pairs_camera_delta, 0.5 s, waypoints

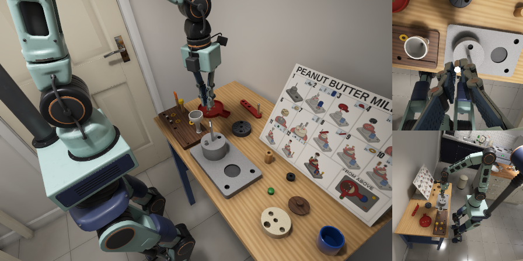R 37 -97 711, 15 73 67, 79 32 -52, 11. Base. Camera 640, -16 -73 -67

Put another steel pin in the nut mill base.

position x=+38 y=+79 z=+38 rotation rx=+0.6 ry=+3.5 rz=+2.9 grip=-4 | base forward=+0 left=+0 turn_left=+0.0
